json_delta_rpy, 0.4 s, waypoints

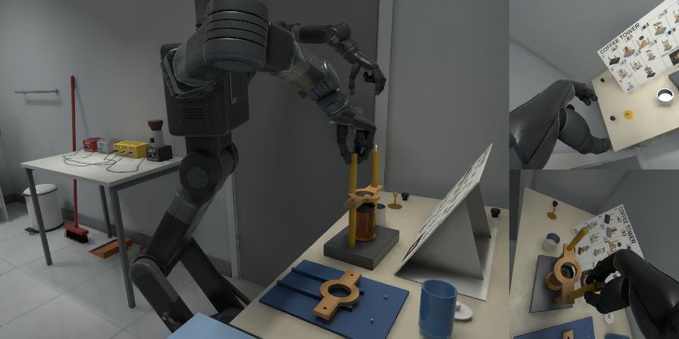R 401 -136 281, 1 -1 -100, 82 58 0, 9, tips 15 33 124, 24 56 125, 5 59 125, -10 44 56, -22 42 51. L 449 288 417, 0 0 -100, -95 30 0, 70, tips 15 -4 124, 24 -89 126, 6 -90 126, -10 -40 66, -22 -39 59. Base. Camera 370 -1037 503, -23 94 -27, 97 23 -5

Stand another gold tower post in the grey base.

{"right": {"position": {"x": 1.9, "y": 0.5, "z": -14.0}, "grip": 0.00, "thumb": {"thumb_x": 1.0, "thumb_y": 12.6, "thumb_z": -4.1}, "index": {"index_x": -0.8, "index_y": -5.5, "index_z": -1.3}, "middle": {"middle_x": 0.0, "middle_y": -7.5, "middle_z": -3.2}, "ring": {"ring_x": -0.1, "ring_y": 0.2, "ring_z": 0.0}, "little": {"little_x": 0.3, "little_y": 0.0, "little_z": -0.1}}, "left": {"position": {"x": -0.3, "y": -0.3, "z": 0.5}, "thumb": {"thumb_x": 0.1, "thumb_y": -0.1, "thumb_z": 0.0}, "index": {"index_x": 0.0, "index_y": -0.2, "index_z": 0.0}, "middle": {"middle_x": 0.0, "middle_y": -0.2, "middle_z": 0.0}, "ring": {"ring_x": 0.0, "ring_y": 0.0, "ring_z": -0.6}, "little": {"little_x": 0.3, "little_y": 0.0, "little_z": 0.1}}, "base": {"forward": -0.1, "left": 0.1, "turn_left": 0.0}}
